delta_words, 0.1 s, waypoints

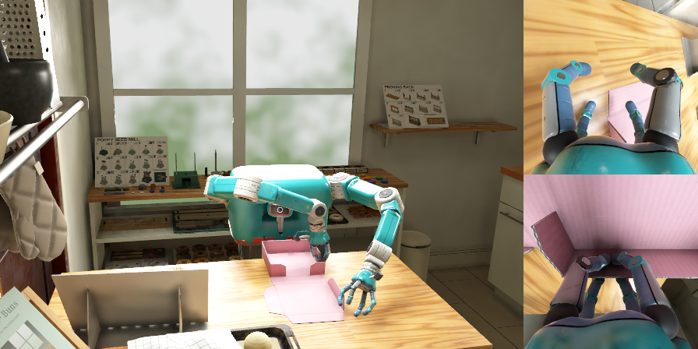R 250 849 1823, 14 99 1, 59 -10 80, 7, tips 0 -10 124, 11 0 124, 0 10 125, -12 0 124. L 311 841 1441, -48 64 -60, -41 -76 -50, 74, tips 0 43 123, 43 0 123, 0 -44 123, -43 0 123. Base. Camera 891, 0 27 96, 100 -2 0

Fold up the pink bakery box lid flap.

R right 0 close 7t500505498i493500497m500491496r506500497 L right 0 open 1t500499500i500500500r500500500 B500500500
